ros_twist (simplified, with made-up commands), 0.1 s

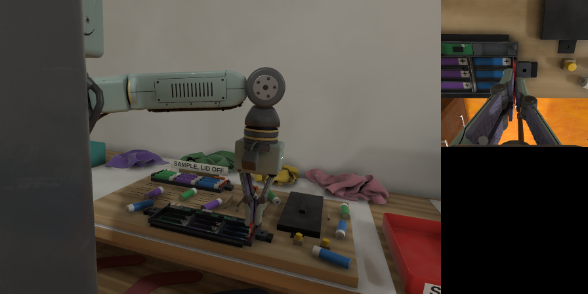R 616 -147 71, 0 0 -100, -9 -100 0, 1. Base. Camera 66 -214 316, 95 25 -20, 26 -96 5

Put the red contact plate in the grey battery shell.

twist: {linear: {x: 0.000, y: 0.000, z: -0.035}, angular: {x: 0.00, y: 0.00, z: 0.00}}
gripper: {position: 0.000}
cmd_vel: {linear: {x: 0.000, y: 0.000}, angular: {z: 0.00}}
